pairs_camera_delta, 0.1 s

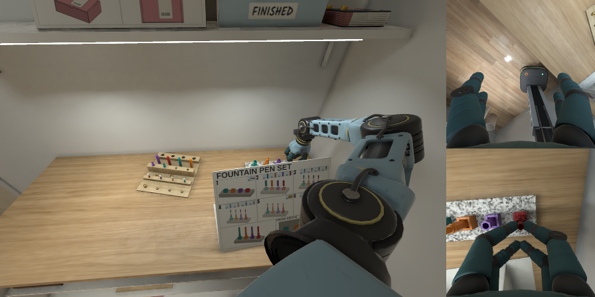R 338 55 827, 1 65 76, 100 -2 -1, 5, tips 19 -10 132, 19 11 132, -19 5 130, -19 -7 130. L -477 170 256, 0 75 66, 70 -47 54, 112, tips 19 66 131, 19 -66 131, -19 -66 131, -19 66 131. Base. Head -46 41. Camera 684, 0 -75 -66

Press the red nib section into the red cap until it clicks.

R: position x=+0 y=+1 z=+0 grip=-5 thumb thumb_x=+0 thumb_y=+17 thumb_z=-8 index index_x=+1 index_y=-28 index_z=-17 middle middle_x=+0 middle_y=-22 middle_z=-13 ring ring_x=+0 ring_y=+22 ring_z=-12 | L: position x=+0 y=+0 z=+0 rotation rx=+0.0 ry=+0.0 rz=+0.0 | base forward=+0 left=+0 turn_left=+0.0 | head pan=+0.1 tilt=+0.0
